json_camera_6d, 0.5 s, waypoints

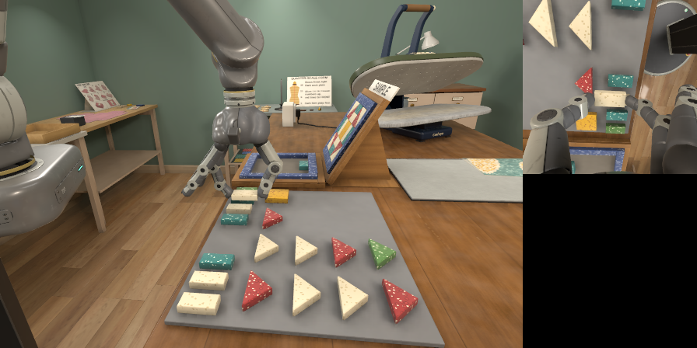R -35 31 646, 4 93 35, -99 -1 13, 52, tips 0 -38 176, 30 117 164, 0 37 178, -30 111 167. Base. Camera 340, -4 -93 -36
{"arm": {"position": [-0.035, 0.031, 0.646], "rotation": [-0.129, 0.355, -0.926, -0.991, -0.012, 0.133], "gripper": 0.052, "thumb": [0.000, -0.038, 0.176], "index": [0.030, 0.117, 0.164], "middle": [0.000, 0.037, 0.178], "ring": [-0.030, 0.111, 0.167]}, "base": [0.000, 0.000, 0.000]}

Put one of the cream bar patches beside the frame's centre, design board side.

{"arm": {"position": [0.029, -0.035, 0.823], "rotation": [-0.129, 0.365, -0.922, -0.991, -0.009, 0.134], "gripper": 0.037, "thumb": [0.000, -0.036, 0.175], "index": [0.030, 0.117, 0.163], "middle": [0.000, 0.033, 0.177], "ring": [-0.030, 0.112, 0.167]}, "base": [0.000, 0.000, 0.000]}
